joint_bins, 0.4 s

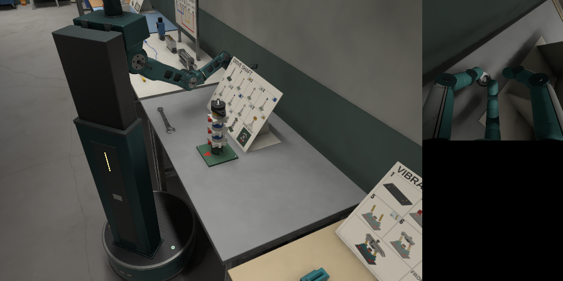R joints 23 50 55 -38 -67 161, 561 -388 56, -38 -65 -66, -91 37 15, 25, tips 0 -28 154, 24 14 153, -7 4 152. Torso joints 586. Base. Camera -835 -701 839, 73 29 -62, 37 -93 1

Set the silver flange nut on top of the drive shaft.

105 108 202 142 87 90 18 128 128 128 128 128 128 128 128 128 128 128 128 128
